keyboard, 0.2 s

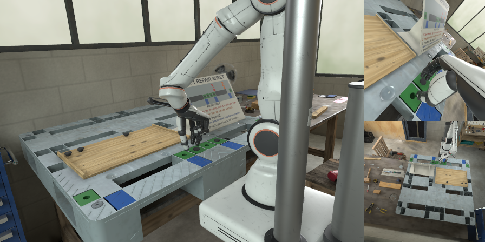R 13 379 954, 0 100 1, 54 -1 84, 50, tips 21 35 176, 34 106 180, 10 106 180, -14 57 93, -30 55 84. Base. Camera 1396, -2 28 96, 100 6 0

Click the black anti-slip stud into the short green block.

> a26 r24 q3 x3 index 0 -6 -2 middle -1 -7 -2
